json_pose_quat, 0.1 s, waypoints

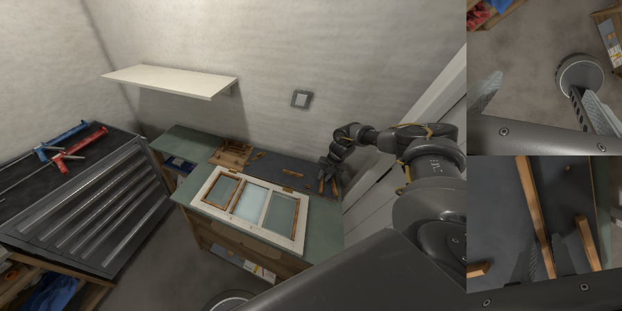R 444 -659 34, 0 0 -100, -73 -68 0, 22. L 374 510 357, 0 0 -100, 0 -100 0, 110. Base. Head -21 43. Camera 128 -30 680, 68 -26 -68, -36 -93 0
{"right": {"position": [0.444, -0.659, 0.034], "rotation": [0.000, -0.916, 0.401, 0.000], "gripper": 0.022}, "left": {"position": [0.374, 0.510, 0.357], "rotation": [0.001, 1.000, 0.000, 0.000], "gripper": 0.110}, "base": [0.000, 0.000, 0.000], "head": [-0.365, 0.750]}

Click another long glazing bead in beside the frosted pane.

{"right": {"gripper": 0.000}, "left": {"position": [0.373, 0.510, 0.357]}, "head": [-0.349, 0.751]}
